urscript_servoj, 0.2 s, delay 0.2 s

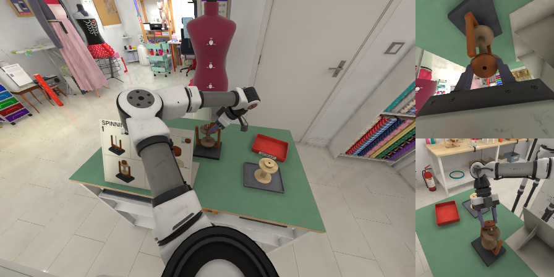R joints -47 113 98 103 98 100 -127, 771 85 188, 16 57 -81, -96 28 0, 52. Torso joints 656. Camera 251 16 612, 71 14 -69, 19 -98 0
servoj([-0.8194, 1.9700, 1.7066, 1.8043, 1.7070, 1.7453, -2.2176])
rq_move(134)
set_torso([0.656])

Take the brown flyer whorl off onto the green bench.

servoj([-0.8170, 1.9760, 1.7006, 1.8038, 1.6996, 1.7507, -2.2174])
rq_move(158)
